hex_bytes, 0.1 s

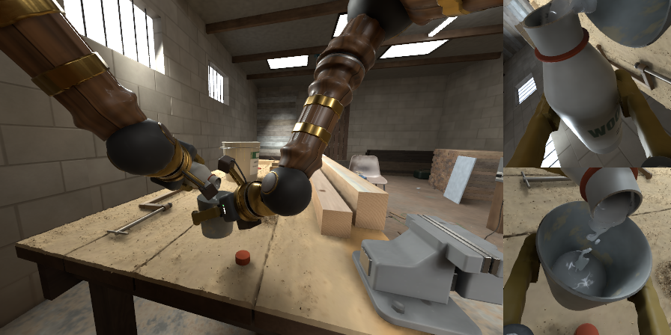R -77 165 384, -61 44 66, 74 0 68, 86. L -146 82 418, -4 34 94, -36 87 -34, 54. Camera 278, 0 16 99, 100 -1 0

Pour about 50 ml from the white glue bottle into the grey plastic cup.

8008008008008008002AA8048068027FE80C7E67F0
